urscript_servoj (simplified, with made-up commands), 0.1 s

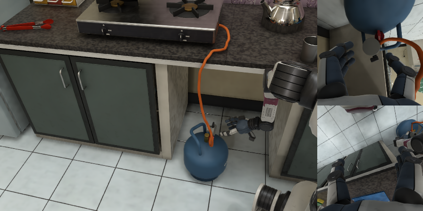R joints 170 6 82 108 -49 -76 4, 454 69 933, 0 0 -100, 0 100 0, 126, tips 0 -75 145, 23 74 147, 0 74 147, -23 74 147. L joints 94 17 15 49 -99 -57 66, 525 535 347, -10 81 -58, -99 -1 16, 78, tips 0 48 145, 23 -47 147, 0 -47 146, -23 -46 147. Torso joints 20. Camera -555 130 1527, 59 46 -66, 58 -81 -6
right: servoj([2.9637, 0.0987, 1.4328, 1.8888, -0.8530, -1.3206, 0.0748])
right: rq_move(0)
right: set_thumb([0.000, -0.075, 0.145])
right: set_index([0.023, 0.074, 0.147])
right: set_middle([0.000, 0.074, 0.147])
right: set_ring([-0.023, 0.074, 0.147])
left: servoj([1.6348, 0.2970, 0.2686, 0.8518, -1.7201, -0.9897, 1.1576])
left: rq_move(97)
left: set_thumb([0.000, 0.048, 0.145])
left: set_index([0.023, -0.047, 0.147])
left: set_middle([0.000, -0.047, 0.146])
left: set_ring([-0.023, -0.046, 0.147])
set_torso([0.020])

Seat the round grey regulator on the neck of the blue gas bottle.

right: servoj([2.9634, 0.0970, 1.4314, 1.8889, -0.8543, -1.3189, 0.0751])
left: servoj([1.6333, 0.2937, 0.2531, 0.8488, -1.7069, -0.9835, 1.1554])
left: set_thumb([0.000, 0.049, 0.144])
left: set_middle([0.000, -0.048, 0.147])
left: set_ring([-0.023, -0.046, 0.146])
